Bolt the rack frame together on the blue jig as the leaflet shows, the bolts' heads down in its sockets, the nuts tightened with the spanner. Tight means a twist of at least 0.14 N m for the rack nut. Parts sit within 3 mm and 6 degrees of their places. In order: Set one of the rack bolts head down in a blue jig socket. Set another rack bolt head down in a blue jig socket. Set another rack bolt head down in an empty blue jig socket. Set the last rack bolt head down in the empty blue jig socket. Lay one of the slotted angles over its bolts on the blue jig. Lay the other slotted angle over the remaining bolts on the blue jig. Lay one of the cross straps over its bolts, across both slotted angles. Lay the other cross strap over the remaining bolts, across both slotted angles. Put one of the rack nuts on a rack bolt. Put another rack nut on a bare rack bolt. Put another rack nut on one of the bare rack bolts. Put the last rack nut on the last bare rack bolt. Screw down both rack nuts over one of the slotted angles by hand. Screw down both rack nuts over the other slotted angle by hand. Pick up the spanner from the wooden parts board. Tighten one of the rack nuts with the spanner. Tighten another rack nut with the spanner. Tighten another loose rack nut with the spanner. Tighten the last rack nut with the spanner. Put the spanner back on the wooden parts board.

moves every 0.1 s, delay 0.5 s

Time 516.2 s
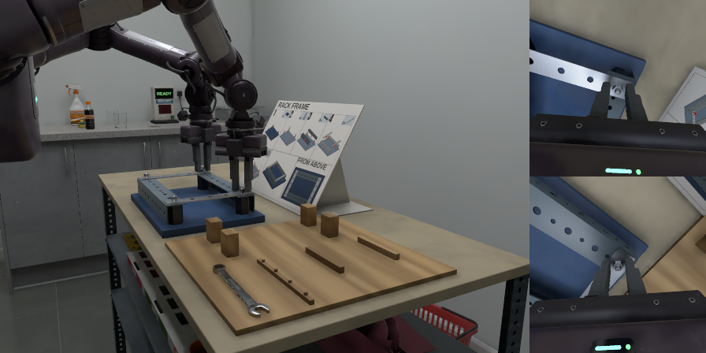C511 R490556498500600500599500483021e468454431 L459556560500600500560500580021e389458560

R499499498500467500496 L499499499500467500500
L499499499500489500496
hold
R499500499 L499499498500501500497
R499500499500500500497
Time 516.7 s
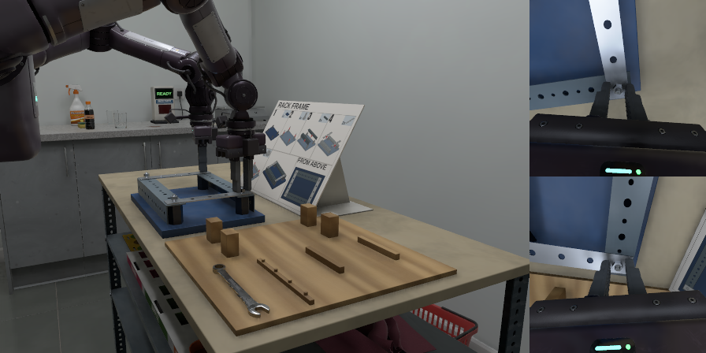C511 R490556498500600500562500579021e469454431 L459556560500600500458500591021e389458561

L499499499500500500497
R500499498501500500497
hold
R500499498500500500500
R500499498500504500500 L500499499501504500500
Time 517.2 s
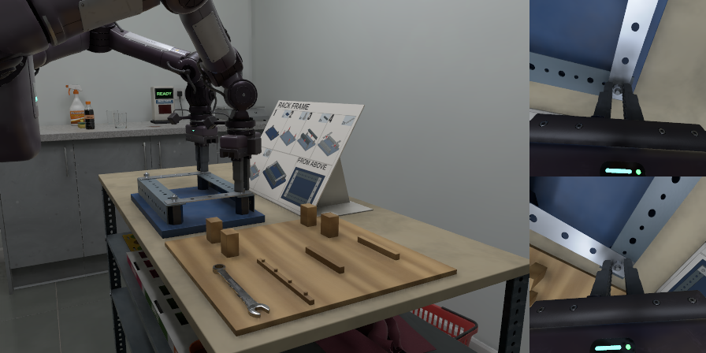C511 R490556498500600500546500589014e468454431 L459556560500600500442500582014e389459561

R500499498500524500500 L500499499501524500500
R500499499500546500496 L500499499500546500500
R499499499500555500509 L500499499500555500500
R499499498500556500500 L500499498500556500500
R499499498500557500500 L500499498500557500500
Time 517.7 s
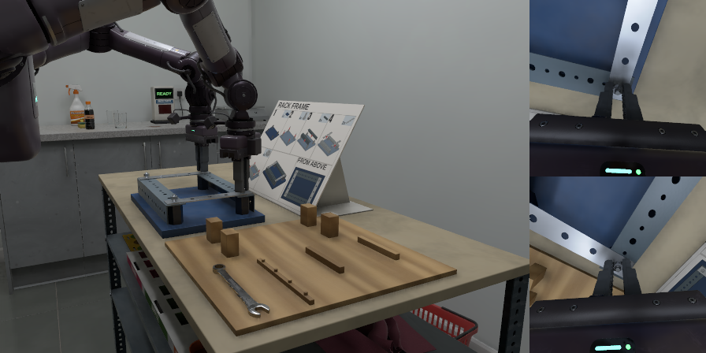C511 R490556498500600500546500589013e469454430 L459556560500600500443500582013e389459561

R499499498500557500500 L500499498500557499500
R499499498501556500500e503512501 L499499498500556499500e504495495
R499499498501557500500e501506502 L499499498501556499500e504501498
R499499498500557500500e499502504 L499499498500557500500e504502499
R499499498500557500500e498501505 L499499498500557500500e504502499
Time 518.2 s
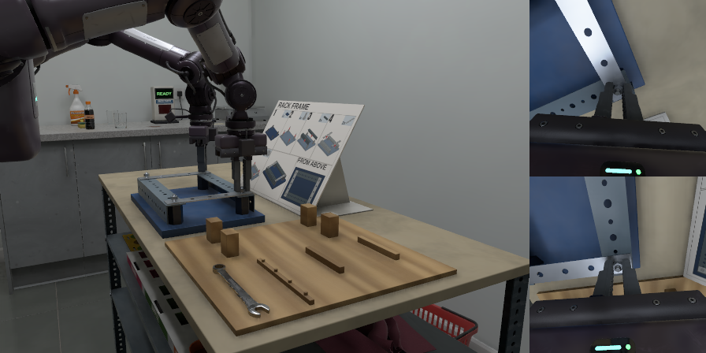C511 R490556498500600500598500518012e473462428 L459556560499600499529501596013e391452557

R498499498500556500500e498502504 L499499498500556500500e503502499
R498499499500556500500e498502504 L499499498500556500500e503503500
R498499499500557500500e498501505 L499499498500557500500e504502499
R498499499500557500500e498502504 L499499498500557500500e504502499
R498499499501556500500e499502503 L499499498500556500500e503503500
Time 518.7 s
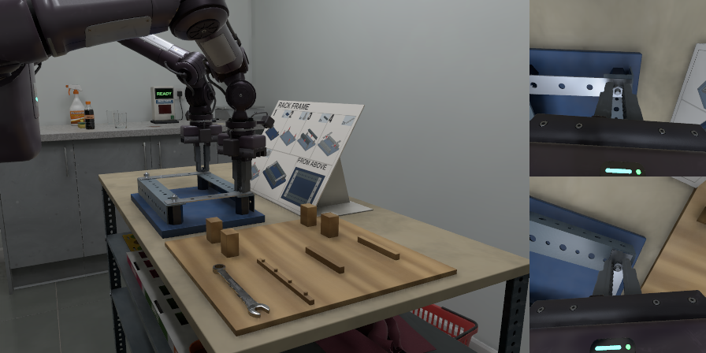C511 R490556498500600500561500421013e474464428 L459556560500600500598500518013e391450556

R499499499501556500500e499501503 L499499498499556500500e503503500
R499499499500557500500e498501504 L499499498499557500500e503502499
R499499499500557500500e499503504 L499499498500557500500e504503499
R499499499501557500500e499502503 L499499498500556500500e504502499
R499499499501557500500e499501503 L499499498499556500500e504502499
